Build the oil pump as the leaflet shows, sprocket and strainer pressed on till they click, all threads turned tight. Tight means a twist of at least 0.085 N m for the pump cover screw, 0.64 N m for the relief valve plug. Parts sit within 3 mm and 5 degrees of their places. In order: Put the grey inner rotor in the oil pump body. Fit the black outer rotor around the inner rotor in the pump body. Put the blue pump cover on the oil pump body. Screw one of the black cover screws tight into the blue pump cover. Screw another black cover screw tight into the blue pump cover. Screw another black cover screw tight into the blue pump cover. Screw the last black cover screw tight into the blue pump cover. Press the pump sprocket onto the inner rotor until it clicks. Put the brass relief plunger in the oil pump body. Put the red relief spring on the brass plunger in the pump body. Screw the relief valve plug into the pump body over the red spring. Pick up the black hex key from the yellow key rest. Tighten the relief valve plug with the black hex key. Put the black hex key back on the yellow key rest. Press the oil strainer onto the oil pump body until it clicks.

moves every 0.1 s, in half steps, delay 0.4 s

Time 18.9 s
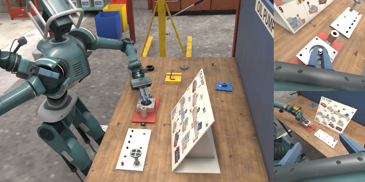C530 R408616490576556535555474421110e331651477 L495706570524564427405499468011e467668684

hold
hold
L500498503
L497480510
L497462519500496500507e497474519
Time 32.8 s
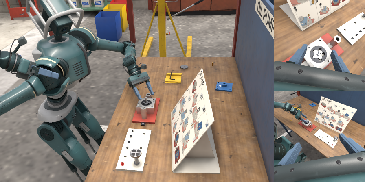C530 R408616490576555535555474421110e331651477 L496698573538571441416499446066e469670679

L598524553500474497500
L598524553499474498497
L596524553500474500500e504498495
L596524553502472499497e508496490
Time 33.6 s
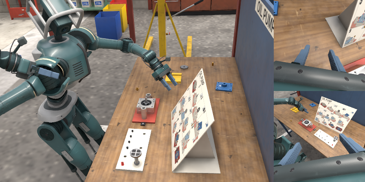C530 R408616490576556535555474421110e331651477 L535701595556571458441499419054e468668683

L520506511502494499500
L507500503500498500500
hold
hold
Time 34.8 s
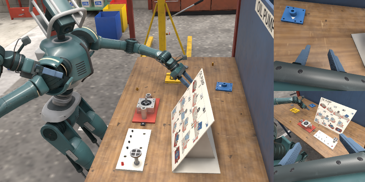C530 R414616491576555535555474421110e336651478 L562705607564571470458500409051e475669679

B527508500
B511503500
hold
hold
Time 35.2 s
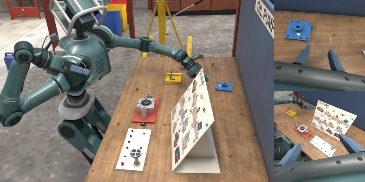C530 R438616494576556535555474421110e358651480 L585706610564571470458500409051e497669681

hold
hold
hold
hold
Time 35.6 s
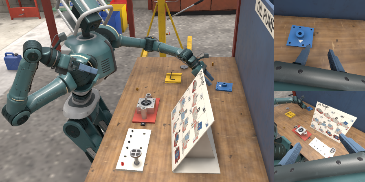C530 R442616494576556535555474421110e365651481 L590706610564571470458500409051e504669682

hold
hold
L508496504500500500506
L522492511500500500515
L549492524
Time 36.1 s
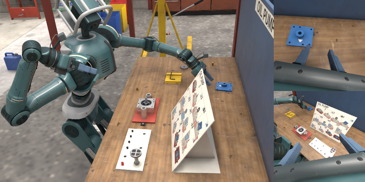C530 R442616494576556535555474421110e365651481 L590706610564571470458500409051e504669682

L571496538500500500512
L576502542
L570504537500500500506
L544512525
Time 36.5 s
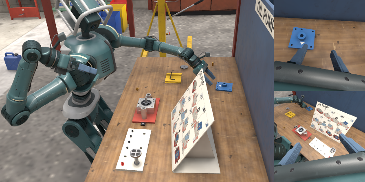C530 R442616494576556535555474421110e365651481 L593705612564571470458500409066e505668681

L520516511
L505514504
hold
hold
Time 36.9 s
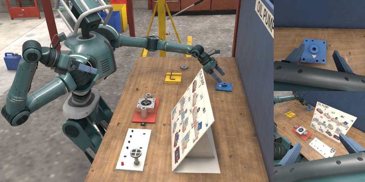C530 R442616494576556535555474421110e365651481 L609705620564571470458500409081e508665675

hold
L504504499500500500492
L507510500500500500479
L510514498
L510518498500500500485
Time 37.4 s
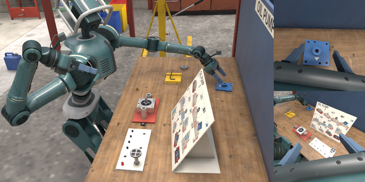C530 R442616494576556535555474421110e365651481 L610707621564571470458500409081e509666673

L510520498
L508520501
L504524499
L502526499
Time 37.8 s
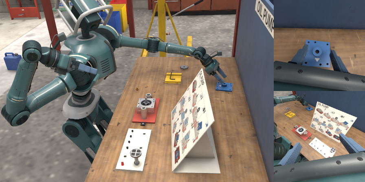C530 R442616494576556535555474421110e365651481 L612709621564571470458500409060e509666671

L502518499
hold
L500500500
hold
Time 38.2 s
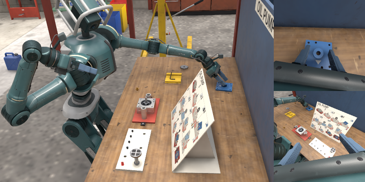C530 R442616494576556535555474421110e365651481 L613714621564571470458500409053e510668667

L498500501500500500460
L500500500500500500460
L500500500500500500460
hold
hold
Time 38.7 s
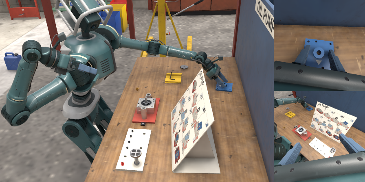C530 R442616494576556535555474421110e365651481 L614716621564571470458500409053e510668666

hold
L500500500500500500460
L500500500502500499463
hold
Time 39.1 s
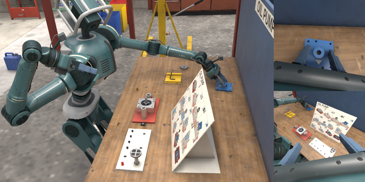C530 R442616494576556535555474421110e365651481 L613716621564571470458500409053e510668666

hold
hold
hold
L492486496
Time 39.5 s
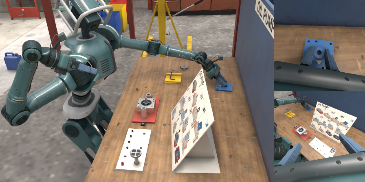C530 R442616494576556535555474421110e365651481 L613716621564571470458500409029e510668666

L478472486
L455466471
L429474457
L414482448
L413486446498502501500
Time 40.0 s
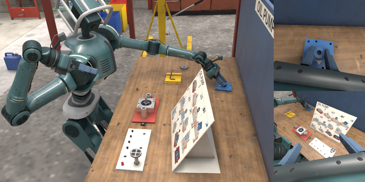C530 R443616494576556535555474421110e365651481 L612715620564571471458501409029e509668667

L411488443
L412486444
L416486446
L425488452
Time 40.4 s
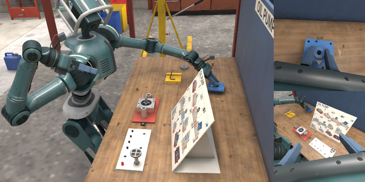C530 R442616494576556535555474421110e365651481 L596709610564571471458501409029e506669676

L443492464
L460496474
L481496487500500500500
hold
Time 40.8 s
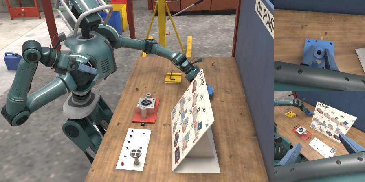C530 R442616494576556535555474421110e365651481 L578707598564571470457500410029e504671679

L500498500
hold
B499500500
B490500500
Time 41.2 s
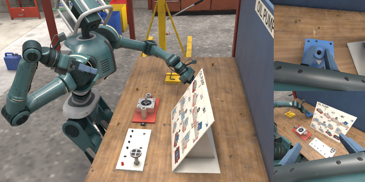C530 R442616494576556535555474421110e365651481 L570706594564571470457500410029e504673678

B476499501
B461499501
L494494499 B451499501
B448499501
B453499501
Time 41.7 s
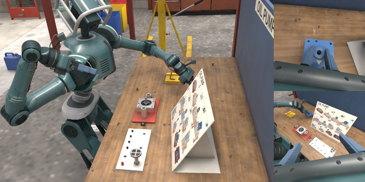C530 R441616494575556535555474421110e364651481 L568707594564571470457500410029e502673678

B464500501
B479500501
hold
hold
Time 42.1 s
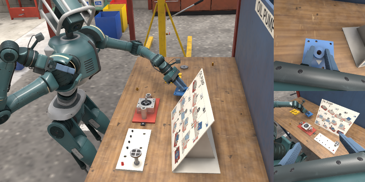C530 R419616498576555535556474421110e344651484 L546706598564571470458500409029e482673682

hold
hold
hold
hold
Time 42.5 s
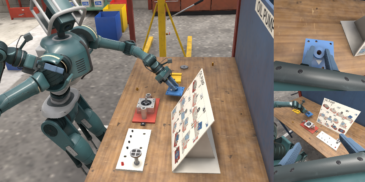C530 R411616499576555535556474421110e334651486 L538706600564571470458500409029e471673684

hold
L493480497
L484462491500498500500
L467450477500496500500
L448448463500494500500
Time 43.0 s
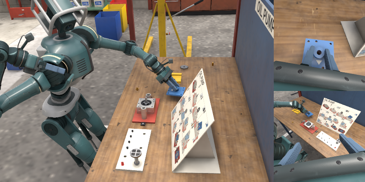C530 R412616499575556535556474421110e335651486 L539706600564571471458500409029e472673684

L436446457500494500500
L429448454500492500500
L424458451500492500500
L420470449500492500500
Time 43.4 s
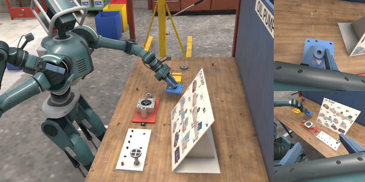C530 R412616499575556535556474421110e335651486 L535699597564571471459500409029e473671682

L419486447500492500500e518488439
L418500445498492501500e521468439
L423510449498494501500e519460440
L433518457500496500500e514464444
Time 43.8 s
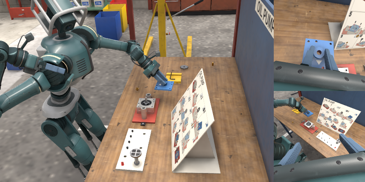C530 R412616499575556535556474421110e335651486 L520688587566571475464500407029e477670673

L459524473500496500500e510470461
L481526487e506480484
L492518496e502490496
hold
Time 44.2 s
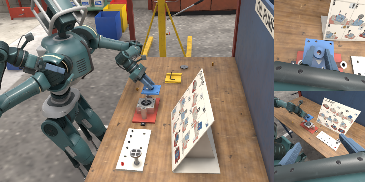C530 R412616499575556535556474421110e334651486 L502688576567571479470500405029e481664659

hold
hold
L501504502
L500510503499500498500e502492503
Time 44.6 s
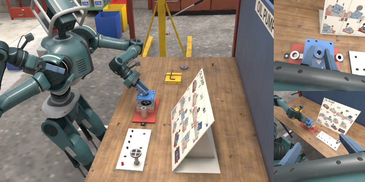C530 R412616499575556535556474421110e334651486 L496693572568571480472500404029e483660654

L500512503e504484502
L500510500e504484502
hold
L500500500
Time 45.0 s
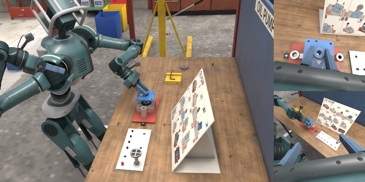C530 R412616499575556535556474421110e334651486 L496693572568571480472500404029e483660654

hold
hold
hold
L500500500
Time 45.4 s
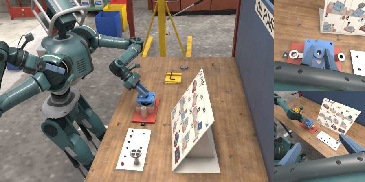C530 R412616499575556535556474421110e335651486 L496695572568570479472499404029e483657654

L500504500502500499500e502494499
L498508501500500497500e502488496
L498506501e502484496
L499504498500500500500e502486496
L500504500e500494497
L500504500
L500504500
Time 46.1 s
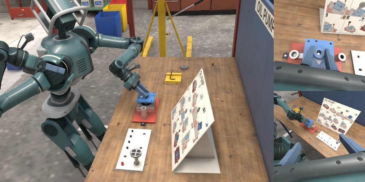C530 R412616499575556535556474421110e334651486 L496696572569570480472500404029e483656654

L500506500
L498508501
L498508501
L500508500
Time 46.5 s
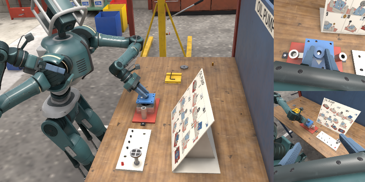C530 R412616499575556535556474421110e334651486 L496697572569570480472500404029e484655653

L500510500
L500510500
L500508500
L500506500
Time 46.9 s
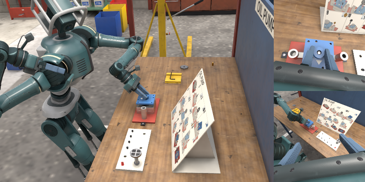C530 R412616499575556535556474421110e334651486 L496699572569570480472500404029e483656654

L500504500
L500504500
L498504501
L500506500
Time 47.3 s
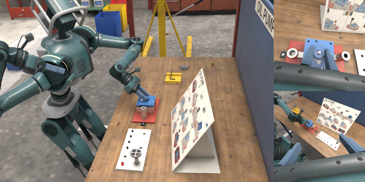C530 R412616499575556535556474421110e335651486 L496701572569570480472500404029e483657654

L500506500
L500504500
hold
hold
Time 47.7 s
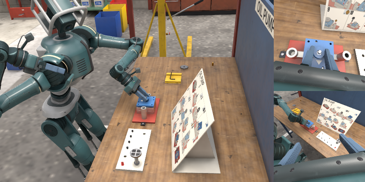C530 R412616499575556535556474421110e335651486 L496703572569570480472500404029e483658654

L500502500500500500512
hold
L500502500
hold
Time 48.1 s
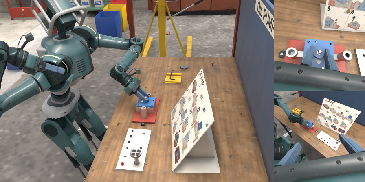C530 R412616499575556535556474421110e335651486 L496703572569570480472500404029e483658654

hold
hold
R502500499
R509504499498496501500
R520510498494492502500
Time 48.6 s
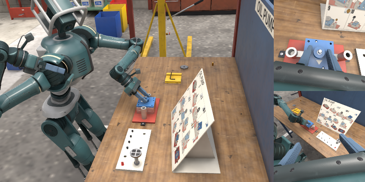C530 R412616499575556535556474421110e334651486 L496704572569570480472500404041e483658654

R535516495490486502500
R550524494483480504500
R563534495480474507500e548486461
R576544500476468507500e564484455
R585552506473464507500e569484456
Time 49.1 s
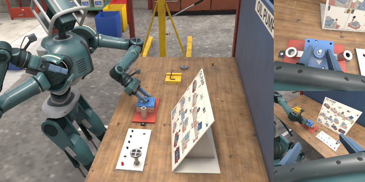C530 R415617499573557536559472425110e336651484 L496704572569570480472500404041e483658654

R588562514469458507500e576480459
R592572523464452508500e590476461
R591580532462448509500e597474464
R584586539461444508500
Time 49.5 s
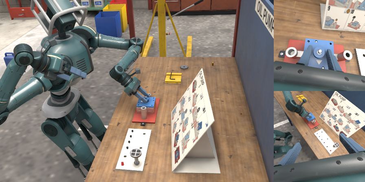C530 R430625498562567541575465445110e346648476 L496704572569570480472500404041e483658654

R575592545461440508500
R567598551461436508500e608478490
R556596549461436508500e602476499
R543596548461434508500e598478504
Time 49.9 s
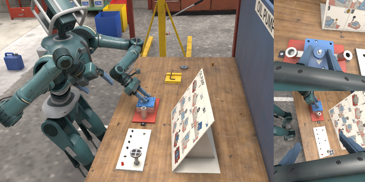C530 R450642504541582540591461487110e366642467 L496704572569570480472500404041e483658654

R533590543465436505500e591482512
R524582537469440507500e581484514
R515572531473446507500e575484520
R511560526476454504500e564486521
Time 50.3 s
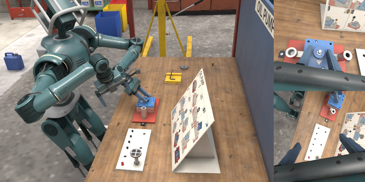C530 R464663514518594528586471542110e389637464 L496704572569570480472500404041e483658654

R507550520481460504500e550488519
R504536512485470503500e539492517
R501524509490480502500
R501512504495490503500
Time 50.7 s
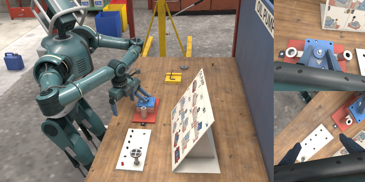C530 R469681522504599510559490580110e408633468 L496704572569570480472500404041e483658654

R500504500
R500500500500500500500
hold
hold
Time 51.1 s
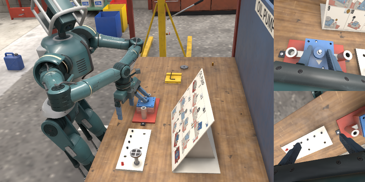C530 R470688525500600500541500591110e417632471 L496704572569570480472500404041e483658654

R500498500502500499494 L494480502
R500498500502500499481 L490460510500500500504
R502504499 L491448533500502500500
R504514499500500500480 L499444557501506502503
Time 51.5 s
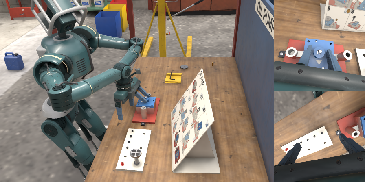C530 R470688525500600500541500591110e418632471 L496704572569570480472500404041e483658654

R509528499 L503448574502508503500e497462590
R510538498500500500479 L505452584502508503504e487462604
R510544498 L508456587501508502500e475468610
R512548499499500498479 L508458592500510503504e459470619
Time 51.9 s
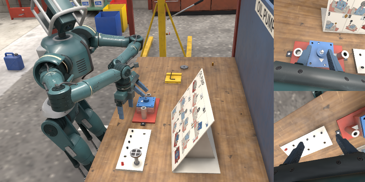C530 R471689525500600500541499591087e417632471 L494695577568570479470500404048e484655657

R512544499 L509462594501510504500e446474618
R510538498500500500482e506510501 L509466594502508503504e434476615
R508528497e507508503 L508472595501508502500e418480613
R504520499500500500495 L509478596501510502500
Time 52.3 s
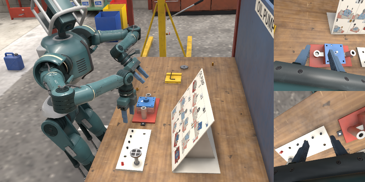C530 R473697525500600500541500591057e419634471 L496684596565571475464500407055e481647679

R501520502 L511484600502510503500
R500520500 L510494601502508503500
R500512497 L510500601502508503500
L510508601502510503500
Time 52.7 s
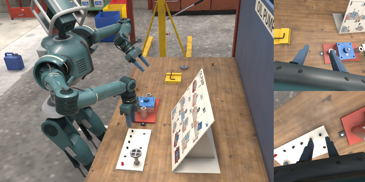C530 R475705524500600500541500591032e421637472 L497677617562573470457500410060e466642705

R500500500 L510512598501510502500
L510514598501508502500
L509514594504508502500
L507514583504508502500
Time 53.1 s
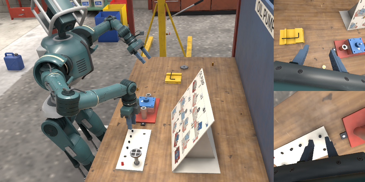C530 R475708524500600500541500591032e422638472 L500676639558575467451500413060e442641724

L505512560501506502500
L504508541501504502500
L503504522
hold
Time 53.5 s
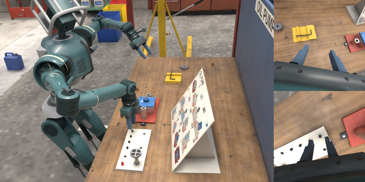C530 R475708524500600500541499591032e422639472 L502679660554576464445500416060e420641731

hold
hold
hold
R500518503500500500493
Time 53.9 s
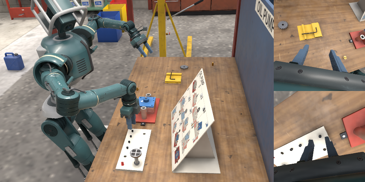C530 R475708524500600500541500591032e422639472 L502680668553577463443500418060e413641732

R501534504500500500492
R501538502
R501530502
R500518500
R500506500
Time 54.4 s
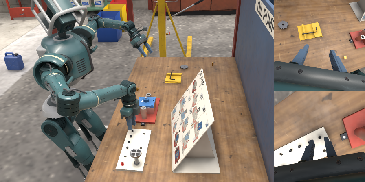C530 R475711525500600500541499591025e422639473 L502680668553577463443500418060e413641732

hold
R498500501500500500476
hold
hold
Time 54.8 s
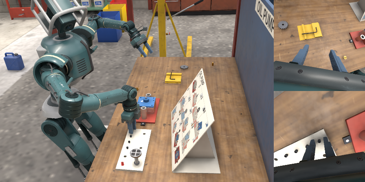C530 R476716525500600500541500591024e424642473 L502680668553577463443500418060e413641732

hold
hold
hold
hold
hold
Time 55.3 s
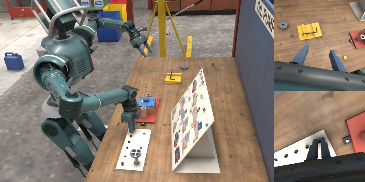C530 R475716525500600500541500591009e424642473 L502680668553577463443500418060e413641732

R500480500
R502460503500498500500
R504458517500486500500
R506464530500474500500
R508472536500468500500
R509480538500466500500
